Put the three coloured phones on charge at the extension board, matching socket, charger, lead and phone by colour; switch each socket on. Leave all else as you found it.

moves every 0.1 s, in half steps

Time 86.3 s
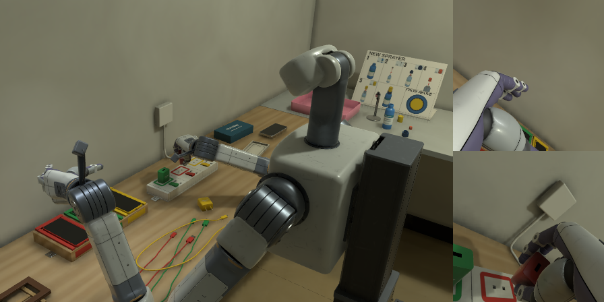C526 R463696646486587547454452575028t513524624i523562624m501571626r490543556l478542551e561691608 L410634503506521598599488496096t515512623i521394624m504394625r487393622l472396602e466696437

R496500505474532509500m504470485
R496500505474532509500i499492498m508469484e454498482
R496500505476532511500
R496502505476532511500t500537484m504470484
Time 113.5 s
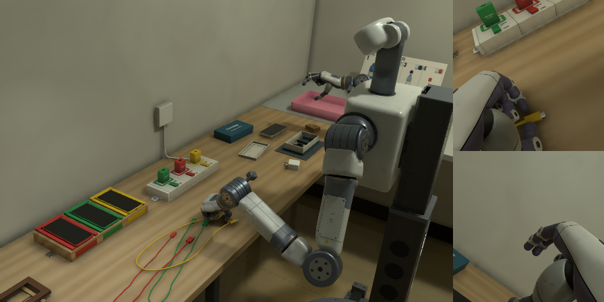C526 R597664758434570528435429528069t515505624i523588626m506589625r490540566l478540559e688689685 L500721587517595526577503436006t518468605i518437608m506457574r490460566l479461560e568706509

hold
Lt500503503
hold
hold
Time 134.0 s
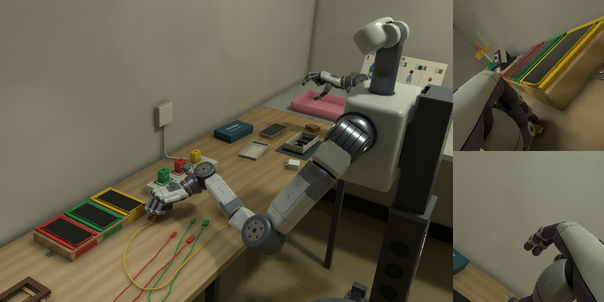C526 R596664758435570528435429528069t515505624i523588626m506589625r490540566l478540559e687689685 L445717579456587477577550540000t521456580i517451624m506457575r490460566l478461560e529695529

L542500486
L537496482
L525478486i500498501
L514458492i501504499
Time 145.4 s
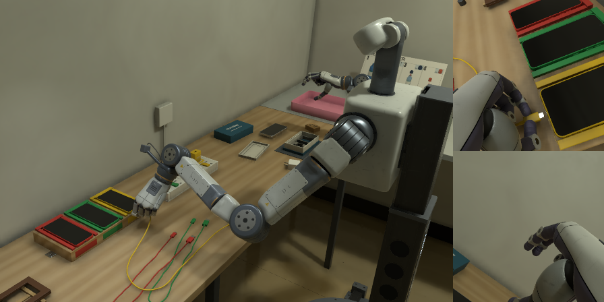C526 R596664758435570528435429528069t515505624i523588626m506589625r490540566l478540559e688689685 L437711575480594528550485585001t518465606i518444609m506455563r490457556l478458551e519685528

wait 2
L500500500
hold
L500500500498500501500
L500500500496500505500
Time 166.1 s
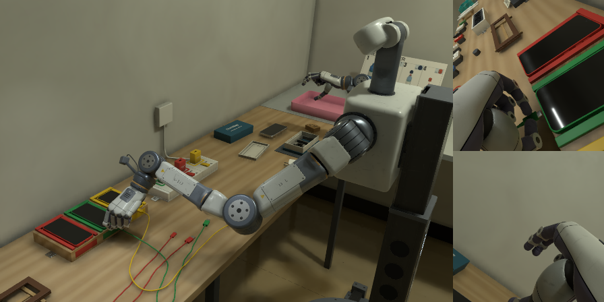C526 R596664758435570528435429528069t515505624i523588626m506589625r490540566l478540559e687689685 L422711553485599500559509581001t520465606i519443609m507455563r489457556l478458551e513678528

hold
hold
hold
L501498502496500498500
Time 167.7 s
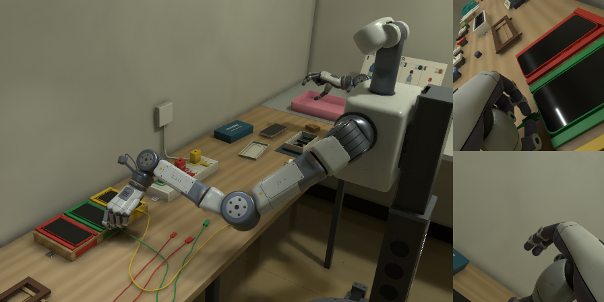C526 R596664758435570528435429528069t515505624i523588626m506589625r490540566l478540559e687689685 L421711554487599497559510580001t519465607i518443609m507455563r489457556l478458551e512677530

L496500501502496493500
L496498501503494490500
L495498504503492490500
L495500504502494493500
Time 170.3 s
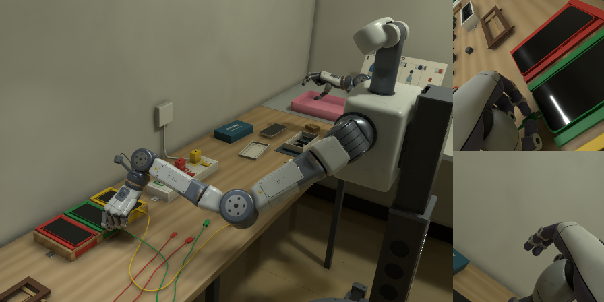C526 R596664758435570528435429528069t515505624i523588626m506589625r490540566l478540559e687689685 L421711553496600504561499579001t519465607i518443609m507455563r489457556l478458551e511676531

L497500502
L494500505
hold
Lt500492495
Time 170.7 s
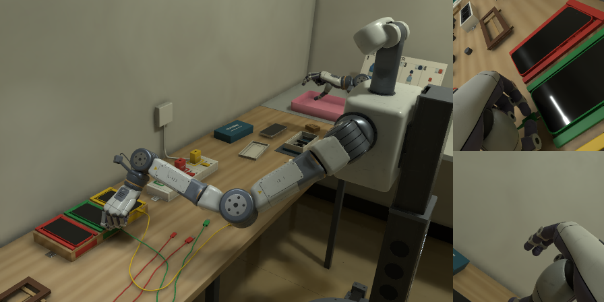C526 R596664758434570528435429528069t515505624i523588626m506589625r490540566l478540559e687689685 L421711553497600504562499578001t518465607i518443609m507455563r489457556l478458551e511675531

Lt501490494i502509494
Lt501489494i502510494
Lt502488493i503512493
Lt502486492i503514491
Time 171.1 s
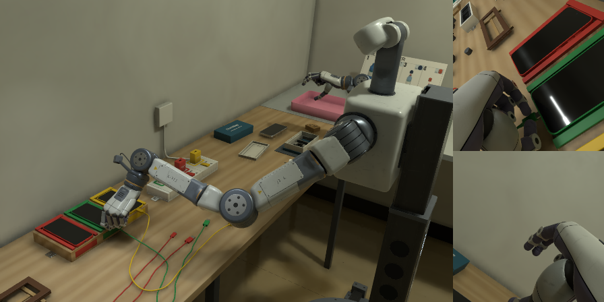C526 R596664758435570528435429528069t515505624i523588626m506589625r490540566l478540559e687689685 L421711553497600504562499578000t518464606i521443609m507455563r489457556l478458551e511675531

L500498503t502486492i501515490
hold
Lt503488493i501513491
Lt503491495i502509495
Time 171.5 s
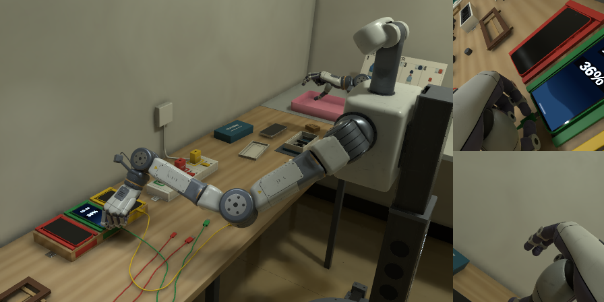C526 R596665758435570528435429528069t515505624i523588626m506589625r490540566l478540559e688689685 L421710554496600504562499578001t517465607i519443609m507455563r489457556l478458551e511675531

Lt503493496i501507495
Lt502493496
hold
Li501507496
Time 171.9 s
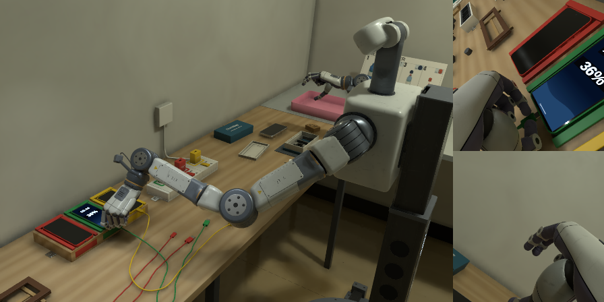C526 R596664758435570528435429528069t515505624i523588626m506589625r490540566l478540559e687689685 L421710554496600504562499578001t519465606i519443609m507455563r489457556l478458551e511675531

hold
hold
L499500498
hold
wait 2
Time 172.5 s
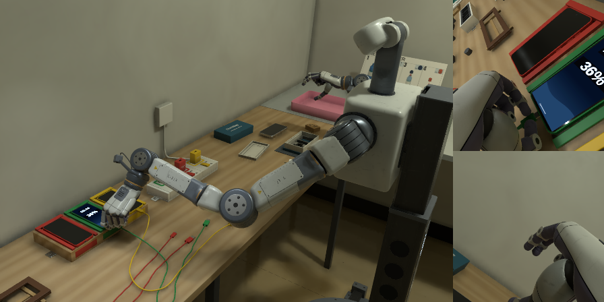C526 R596664758435570528435429528069t515505624i523588626m506589625r490540566l478540559e687689685 L421710553496600504562499578001t519465606i518443609m507455563r489457556l478458551e511675531

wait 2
L497500500
hold
L497500502
Lt501491495i501508495
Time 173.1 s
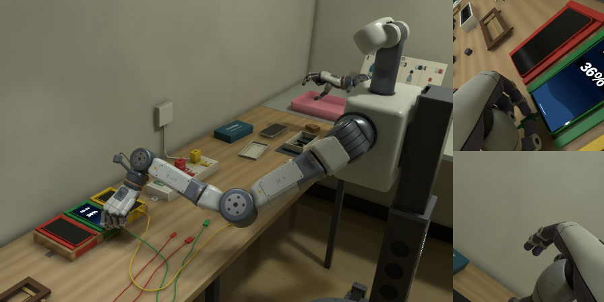C526 R596664758435570528435429528069t515505624i523588626m506589625r490540566l478540559e687689685 L421710553496600504562499578001t518465606i518443609m507455563r489457556l478458551e510675531

L497500502t501489495i502509495
Lt501488494i502511494
Lt502487493i503512493
Lt503485492i503513492
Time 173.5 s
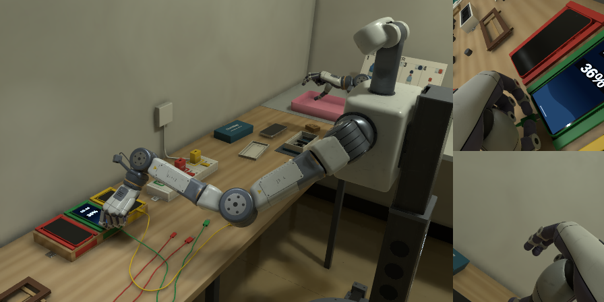C526 R596664758435570528435429528069t515505624i523588626m506589625r490540566l478540559e687689685 L420710553496600504562500578000t518465606i523444609m507455563r489457556l478458551e510675531

Lt503485491i501514491
Li499514490
Lt503489494i502511493
Lt503490495i502509495
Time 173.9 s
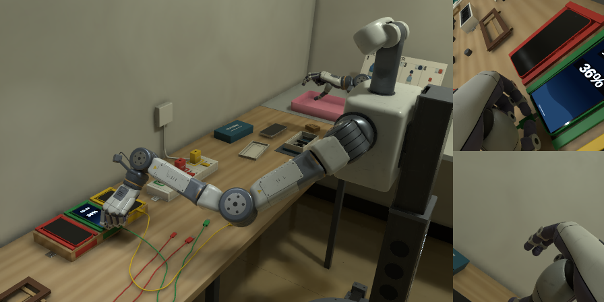C526 R596664758435570528435429528069t515505624i523588626m506589625r490540566l478540559e688689685 L420710554496600504562499578001t518465607i519443609m507455563r489457556l478458551e510675532

L505502494t502492495i501508495
L515502486500498500500t503490494i501509494
L520504467500492503500t502493496i501507496
L518506451502486506500
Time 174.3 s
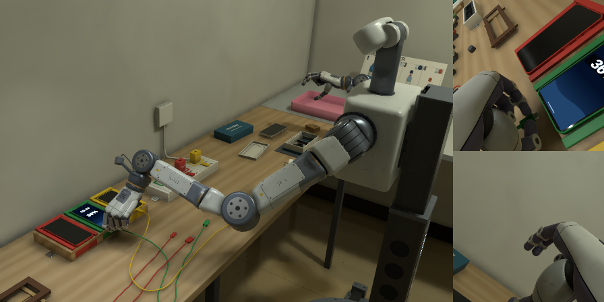C526 R596664758435570528435429528069t515505624i523588626m506589625r490540566l478540559e688689685 L423711550495600504560500580001t519465606i518443609m507455563r489457556l478458551e512676528

L511512439502482509500e519506456
L500518437501478512500
L488526441501476512500
L481532449501476512500
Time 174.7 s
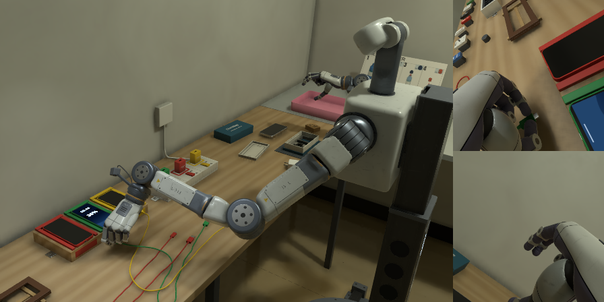C526 R596664758435570528435429528069t515505624i523588626m506589625r490540566l478540559e687689685 L422715538487599504547503588001t519465606i518443609m507455563r489457556l478458551e515678522

L484534462502482509500
L490532477500488507500
L496522488501494504500
hold
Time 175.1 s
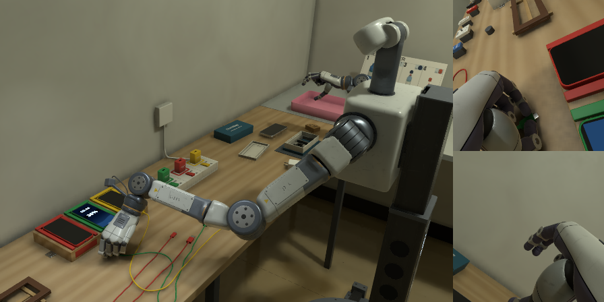C526 R596664758435570528435429528069t515505624i523588626m506589625r490540566l478540559e688689685 L420720533483598503540504592001t519466606i518443609m507455563r489457556l478458551e516679523

L499502498
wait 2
Lt501494497i501505497
Lt500498499i500501499
Lt500501500i500499500
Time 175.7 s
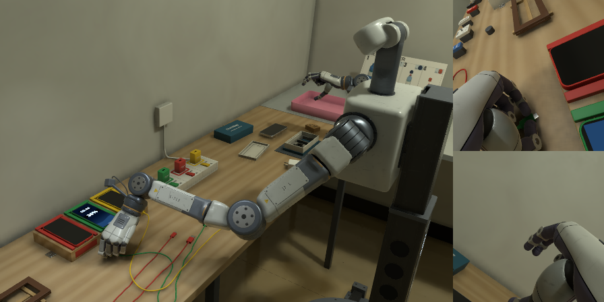C526 R596664758435570528435429528069t515505624i523588626m506589625r490540566l478540559e687689685 L420720533483598503540504592001t518465606i518443609m507455563r489457556l478458551e516679523

Lt500504500i500496500
Lt500506501i499495500
Lt500503500i499494499m500501503r500502502l500502502
Lt499500500i499497499m500501506r500501504l500501503
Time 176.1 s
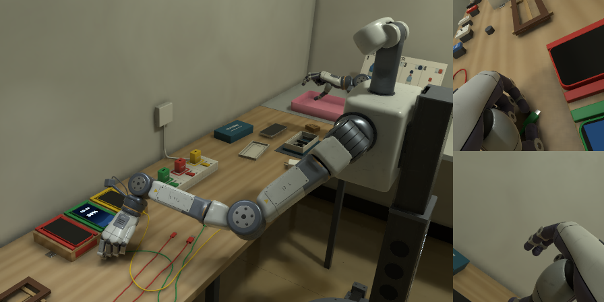C526 R596664758435570528435429528069t515505624i523588626m506589625r490540566l478540559e687689685 L420720533483598503540504592008t518470607i518437608m507456564r490458557l478459552e516679523

Lm500500506r500502507l500501504
Lm500500506l502503504
Lm500500506r500500504l501502504
L500498500r500500502l501501504
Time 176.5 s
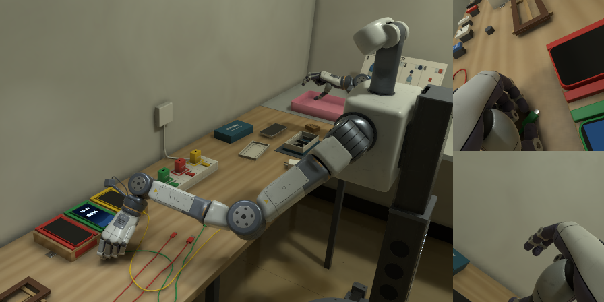C526 R596664758435570528435429528069t515505624i523588626m506589625r490540566l478540559e687689685 L420720533483598503540504592007t518469607i518436608m507456573r490459563l479461557e516679523

L500488500r500500502
L503480500
L503476500i500501500r500500501l500500501
L502482499r500501501
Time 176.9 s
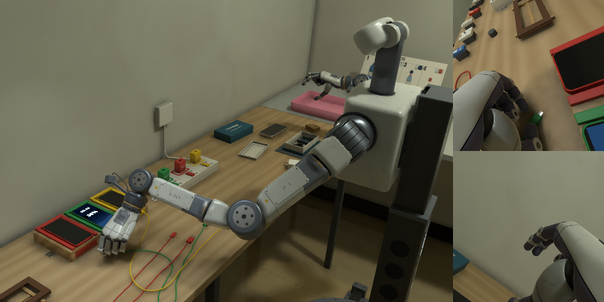C526 R596664758435570528435429528069t515505624i523588626m506589625r490540566l478540559e687689685 L420717533482598503540504592007t518469607i518437608m507456574r490459565l479461559e516678522

L500488500
hold
hold
hold
L503492500500494503500
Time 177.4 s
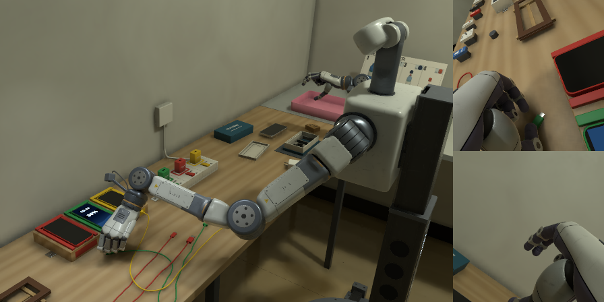C526 R596664758435570528435429528069t515505624i523588626m506589625r490540566l478540559e687689685 L420716533482598503540504592007t518469607i518437608m507456574r490460566l478461560e515678522

L506484501501486504500
L508480504502478506500
L509484506502472506500
L512488506500468507500
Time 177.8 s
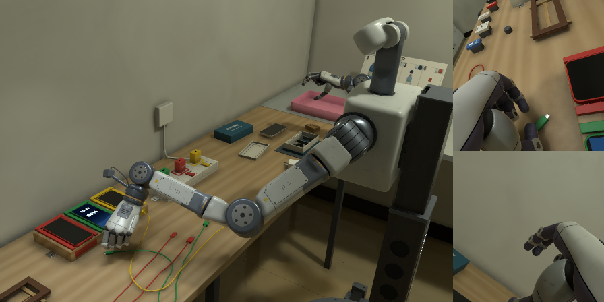C526 R596664758435570528435429528069t515505624i523588626m506589625r490540566l478540559e688689685 L422712534478598501525504597007t518469607i518437608m507456574r490460566l478461560e515678524

L512492503500464507500
L511496504502464509500
L511498504502466509500
L509502506502468509500
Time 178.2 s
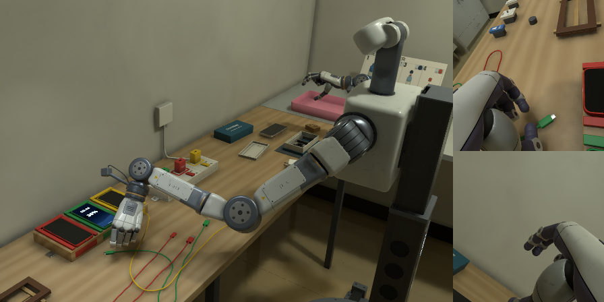C526 R596664758435570528435429528069t515505624i523588626m506589625r490540566l478540559e688689685 L424711535472596496501504600007t518469607i518437608m507456574r490460566l478461560e513679529

L507506502500470507500
L501510502501476504500
L498512501500484503500
L498508501500492503500
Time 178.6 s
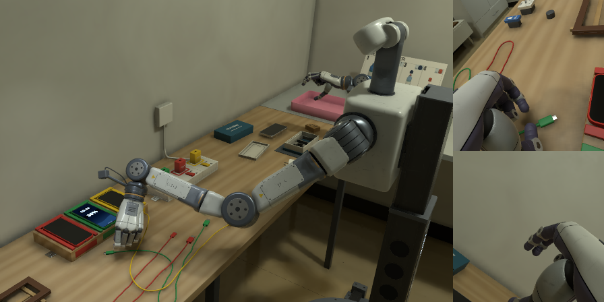C526 R596664758435570528435429528069t515505624i523588626m506589625r490540566l478540559e688689685 L424713535470595492486504599007t518469607i518437608m507456574r490460566l478461560e512679534

hold
hold
L490512497
L482526496
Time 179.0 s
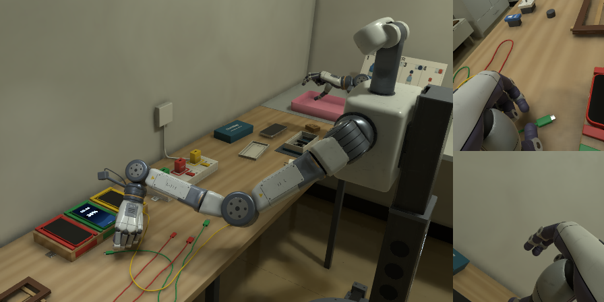C526 R596664758435570528435429528069t515505624i523588626m506589625r490540566l478540559e687689685 L423714534470595492486503599007t518469607i518437608m507456574r490460566l478461560e512679535

L480534497
L486534498500498500500
L492530499
L496526498
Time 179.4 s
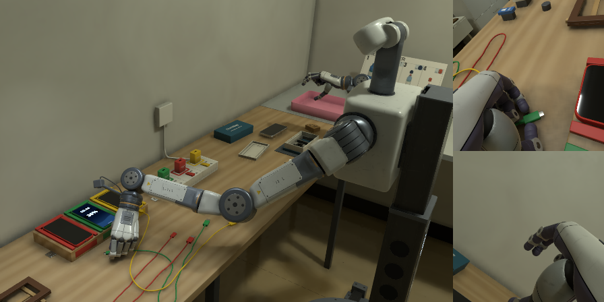C526 R596664758435570528435429528069t515505624i523588626m506589625r490540566l478540559e688689685 L420721534470595492485503599007t518469606i518437608m507456574r490460566l478461560e511678538

L499516498
hold
hold
Lt500496501i501505500
hold
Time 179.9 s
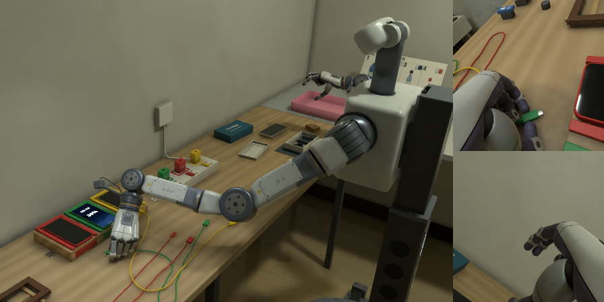C526 R597665758434570528435429528069t515505624i523588626m506589625r490540566l478540559e687689685 L420721534469595492485503599004t518467606i518440608m507456574r490460566l478461560e511678539

Li501505500
Li500505500
Lt499500500i500502499
Lt499499499i500503498m500500499r500499498l501500499
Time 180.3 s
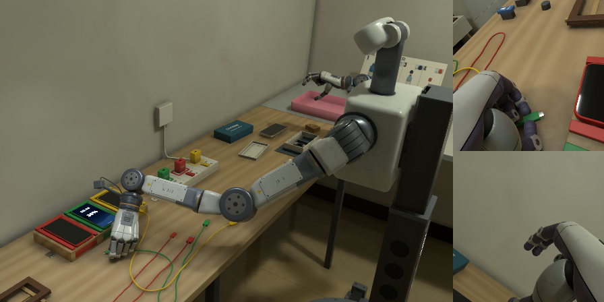C526 R597665758434570528435429528069t515505624i523588626m506589625r490540566l478540559e687689685 L420721534469595492485503599001t518466606i518443608m507456574r490460566l478461560e511678539

Lt500496499i501504498m500500498l501499498
Lm500500497r500499498
Lr500500498l500500498
hold
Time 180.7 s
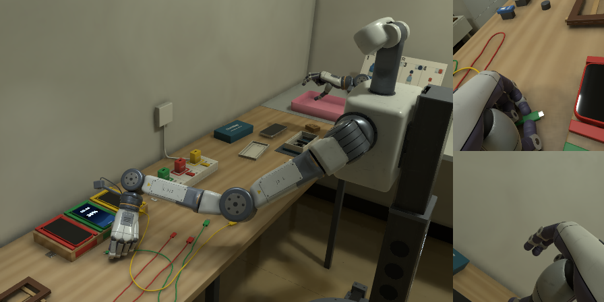C526 R597664758434570528435429528069t515505624i523588626m506589625r490540566l478540559e688689685 L420721534469595492485503599001t518465605i519443608m507456571r490459563l479461557e511678539

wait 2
L499508498
L499504498
L500500497
L502494499e499496488
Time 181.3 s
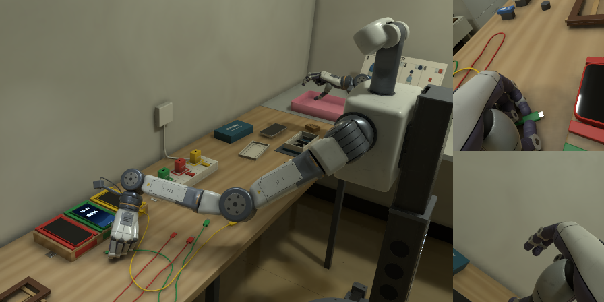C526 R596664758435570528435429528069t515505624i523588626m506589625r490540566l478540559e687689685 L420721534470595492485503599001t518466606i519444608m507456571r490460563l479461557e511678539

L502488499
L500482500t500495498i500504499m500500499
L500480500m500500498r500499499l500499499
L500478500t501494497i501505498m500500497r500499497l501499498
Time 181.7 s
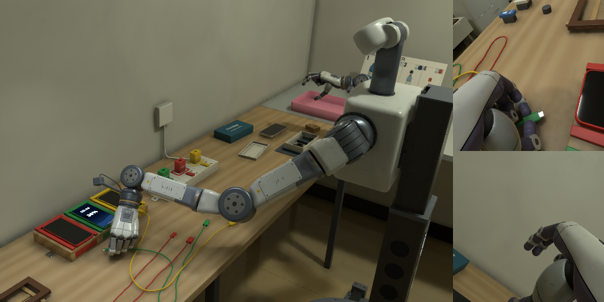C526 R596664758435570528435429528069t515505624i523588626m506589625r490540566l478540559e688689685 L420718534470595492485504599000t518466607i519444608m507456569r490459562l478460556e510677537

L500480500t501493496i501506497m500500497l501499498
Lt501492496m500500497r500500497l500499498
Lm500500497r500499497l500500498
hold
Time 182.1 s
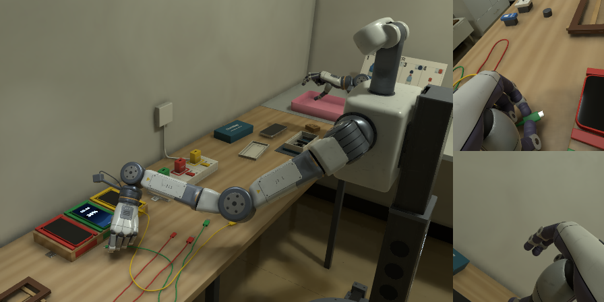C526 R596664758435570528435429528069t515505624i523588626m506589625r490540566l478540559e688689685 L420716534470595492485503599000t518465607i519445608m507456565r490458558l479459553e510676537

Lm500499498r500499498l500499498
hold
L501492502500504500500
L502482503503510500500
L504474509506518501500
